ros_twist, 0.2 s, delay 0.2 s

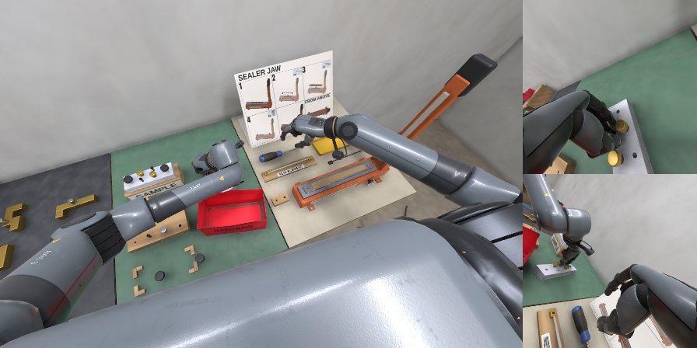R 509 -244 177, 27 28 -92, 63 67 39, 24, tips 16 19 123, 26 73 125, 6 44 75, -13 40 67. L 545 62 47, -5 6 -100, -71 -70 0, 17, tips 17 -30 124, 25 -64 125, 6 -64 125, -13 -40 66. Base. Camera 114 -19 717, 48 -14 -87, -28 -96 0

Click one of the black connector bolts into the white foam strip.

right_twist: {linear: {x: 0.000, y: 0.000, z: 0.000}, angular: {x: 0.00, y: 0.00, z: 0.00}}
right_gripper: {position: 0.023}
right_thumb: {thumb_x: 0.000, thumb_y: 0.000, thumb_z: 0.000}
right_index: {index_x: 0.000, index_y: 0.000, index_z: 0.000}
right_middle: {middle_x: 0.000, middle_y: 0.000, middle_z: 0.000}
right_ring: {ring_x: 0.000, ring_y: 0.000, ring_z: 0.000}
left_twist: {linear: {x: 0.002, y: 0.004, z: 0.007}, angular: {x: 0.00, y: 0.00, z: 0.00}}
left_gripper: {position: 0.008}
left_thumb: {thumb_x: 0.000, thumb_y: -0.026, thumb_z: 0.000}
left_index: {index_x: -0.006, index_y: 0.032, index_z: 0.003}
left_middle: {middle_x: 0.000, middle_y: 0.026, middle_z: 0.000}
left_ring: {ring_x: 0.000, ring_y: 0.000, ring_z: 0.000}
cmd_vel: {linear: {x: 0.000, y: 0.000}, angular: {z: 0.00}}
